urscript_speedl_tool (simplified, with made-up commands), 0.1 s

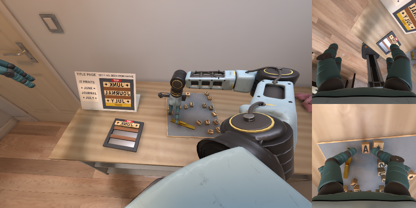R 101 538 404, 0 100 0, 11 0 99, 32, tips 19 -24 131, 19 24 131, -19 94 114, -19 -94 114. L -438 219 235, 0 100 0, 81 0 59, 112, tips 19 66 131, 19 -66 131, -19 -66 131, -19 66 131. Base. Head -36 50. Camera 600, 0 77 64, 100 0 0

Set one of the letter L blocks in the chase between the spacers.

right: speedl(in_tool([-0.209, 0.126, 0.003, 0.00, 0.00, 0.00]), a=5)
right: rq_move(183)
right: set_thumb([0.000, 0.000, 0.000])
right: set_index([0.000, 0.000, 0.000])
right: set_middle([0.000, 0.000, 0.000])
right: set_ring([0.000, 0.000, 0.000])
left: speedl(in_tool([0.000, 0.000, 0.000, 0.00, 0.00, 0.00]), a=5)
left: rq_move(0)
left: set_thumb([0.000, 0.000, 0.000])
left: set_index([0.000, 0.000, 0.000])
left: set_middle([0.000, 0.000, 0.000])
left: set_ring([0.000, 0.000, 0.000])
set_base([0.000, 0.000, 0.00])
set_head([0.00, 0.00])
